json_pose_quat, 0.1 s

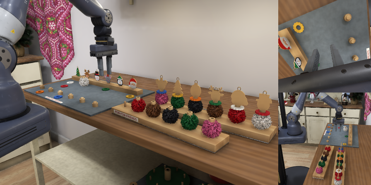R 493 -94 126, -1 0 -100, -94 33 1, 30. Base. Camera -386 -686 348, 86 42 -29, 43 -90 -3
{"arm": {"position": [0.493, -0.094, 0.126], "rotation": [0.003, 0.577, -0.817, -0.003], "gripper": 0.030}, "base": [0.000, 0.000, 0.000]}

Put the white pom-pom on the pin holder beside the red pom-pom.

{"arm": {"position": [0.520, -0.049, 0.127], "rotation": [0.001, 0.577, -0.817, -0.005]}}
